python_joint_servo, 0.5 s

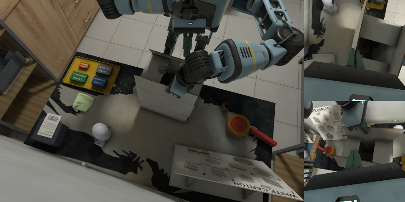R joints 114 2 -73 112 52 -98 76, 443 112 1128, 64 29 -71, 42 -91 1, 0. L joints 120 31 -87 81 107 -80 -35, 575 105 1063, 3 -36 -93, -100 -8 -1, 3. Torso joints 441. Base. Camera 901 201 1727, -35 -19 -92, -43 90 -2
right.servo_j([1.986, 0.034, -1.278, 1.948, 0.910, -1.715, 1.324])
right.gripper.move(0.000)
left.servo_j([2.091, 0.534, -1.519, 1.410, 1.863, -1.398, -0.615])
left.gripper.move(0.003)
torso.move(0.441)
base.move(0.000, 0.000, 0.000)

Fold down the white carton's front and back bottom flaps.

right.servo_j([1.986, 0.034, -1.277, 1.949, 0.910, -1.715, 1.325])
right.gripper.move(0.005)
left.servo_j([2.083, 0.473, -1.501, 1.202, 1.863, -1.440, -0.708])
left.gripper.move(0.000)
